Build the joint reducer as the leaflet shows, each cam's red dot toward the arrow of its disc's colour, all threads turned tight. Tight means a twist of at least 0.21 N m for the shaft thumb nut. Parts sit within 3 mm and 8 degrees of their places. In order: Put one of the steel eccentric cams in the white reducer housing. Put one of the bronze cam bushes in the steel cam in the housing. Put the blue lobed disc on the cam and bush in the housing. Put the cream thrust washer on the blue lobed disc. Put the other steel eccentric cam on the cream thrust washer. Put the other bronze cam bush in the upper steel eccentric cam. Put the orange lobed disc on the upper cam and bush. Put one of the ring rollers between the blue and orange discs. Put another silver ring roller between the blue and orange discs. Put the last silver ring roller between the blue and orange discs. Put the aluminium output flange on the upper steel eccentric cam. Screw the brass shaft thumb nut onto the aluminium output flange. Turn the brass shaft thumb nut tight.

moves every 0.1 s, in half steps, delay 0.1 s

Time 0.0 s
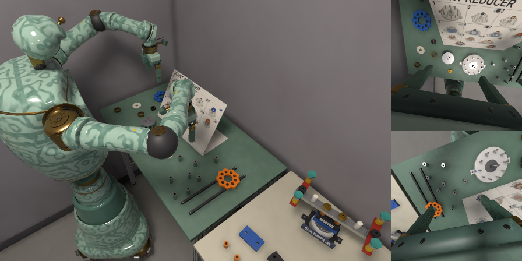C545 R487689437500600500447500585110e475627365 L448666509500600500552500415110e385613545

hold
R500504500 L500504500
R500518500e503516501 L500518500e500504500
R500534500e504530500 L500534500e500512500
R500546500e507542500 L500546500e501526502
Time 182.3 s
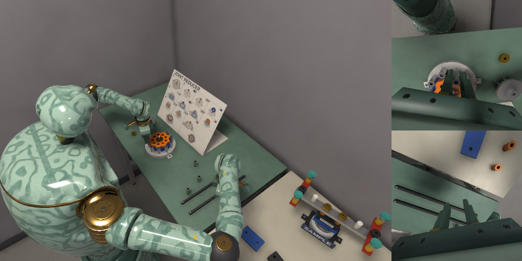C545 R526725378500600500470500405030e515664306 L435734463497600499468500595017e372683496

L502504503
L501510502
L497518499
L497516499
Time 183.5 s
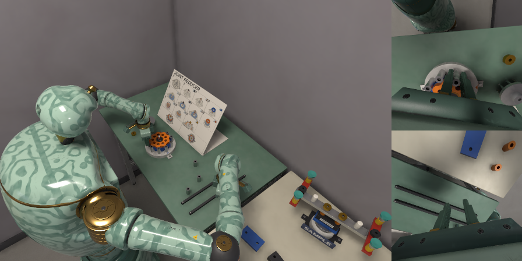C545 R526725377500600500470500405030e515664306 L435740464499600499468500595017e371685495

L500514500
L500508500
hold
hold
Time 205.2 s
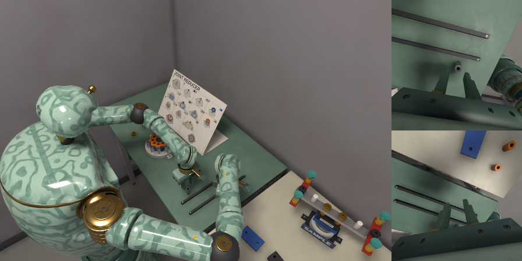C545 R526725377500600500470500405030e515664306 L489739399499600500419500441033e438675450

L496538498
L497526499
L500512500
hold
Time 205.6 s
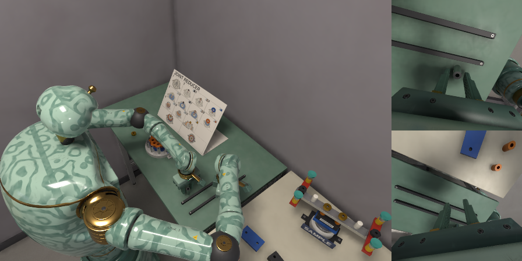C545 R526725377500600500470500405030e515664306 L489747399499600500419500441033e437680449

hold
hold
L498500501499500498467
hold
L499500498500500500500
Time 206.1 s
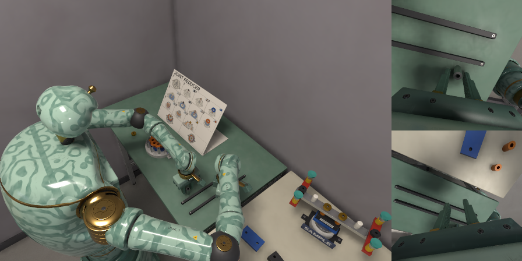C545 R526725377500600500470500405030e515664306 L489747399500600500419500441018e437680449

L499498498
L494490506500498500500
L486476518500494500500
L468466544500490500500
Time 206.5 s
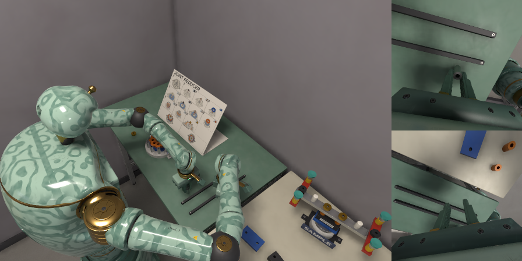C545 R526725377500600500470500405030e515664306 L488745400500600500420500440017e437680450

L447466573500484500500
L431468593500478500500
L426470601499476503500
L428470600499476503500
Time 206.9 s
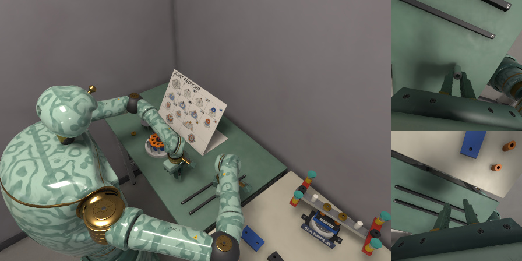C545 R526725378500600500470500405030e515664306 L476738416501600500429501430017e429674467

L429470597501476502500
L429470597502476503500
L428470600500476504500
L425470599499476503500
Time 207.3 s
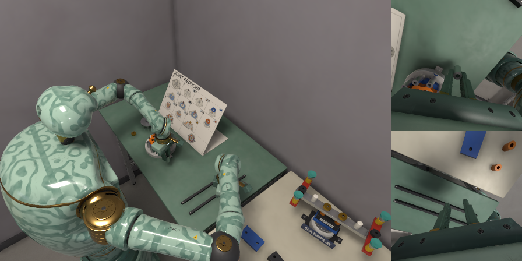C545 R526725377500600500470500405030e515664306 L461732437501600500442500418017e412667485

L427470598501476502500e389482553
L428470600501476502500
L427472598501478502500
L431484593501478502500
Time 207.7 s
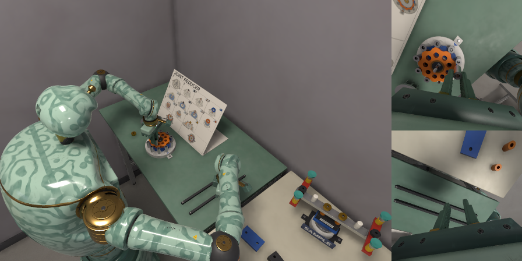C545 R526725378500600500470500405030e515664306 L446726459500600500458500409017e388663497

L437508584501480502500
L454526562501486502500
L477534531500492500500
L495528508
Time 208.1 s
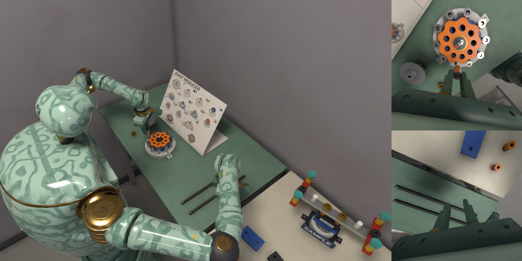C545 R526725378500600500470500405030e515664306 L434728474500600500469500405017e368663500

hold
hold
hold
hold
hold
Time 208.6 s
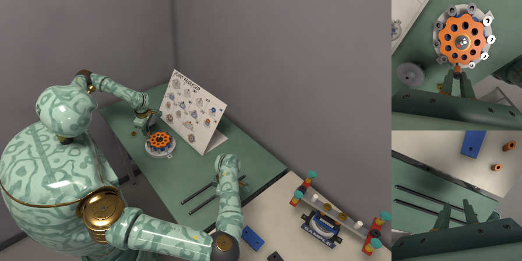C545 R526725378500600500470500405030e515664306 L434731474500600500470500405017e367664500

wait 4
L500508500
L500514500
L500514500
L499510498
